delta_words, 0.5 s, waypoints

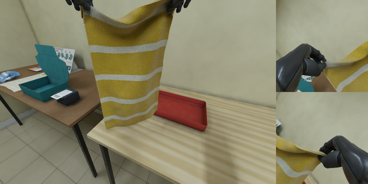R 90 -54 371, -18 73 66, -13 -68 72, 0, tips 18 47 122, 22 59 126, 3 54 125, -13 50 122, -28 52 109. L -141 -53 359, 13 73 67, -5 68 -73, 0, tips 19 -47 121, 22 -60 126, 4 -53 124, -13 -50 122, -27 -53 110. Base. Head -3 20. Camera 482, 1 51 86, 100 -1 0

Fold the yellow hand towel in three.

R right 7 up 2 near 3 tipaway 0t504532480i498472487m501491495r500500500l500500500 L right 7 up 2 near 4 tipaway 0t502468479i497527488m500508495r500500500l500499500 B429409389
